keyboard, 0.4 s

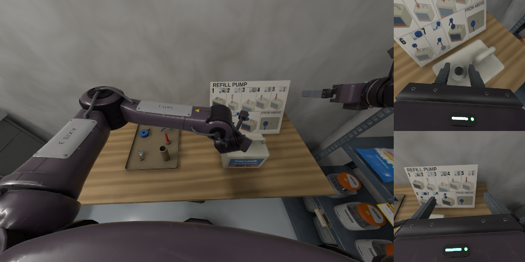R 418 270 380, -10 57 81, 99 0 12, 110. L 180 470 341, 44 70 57, 79 0 -61, 42. Base. Camera 1512, 0 78 62, 100 0 0

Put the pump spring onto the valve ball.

L> a2 r11 w1 q1
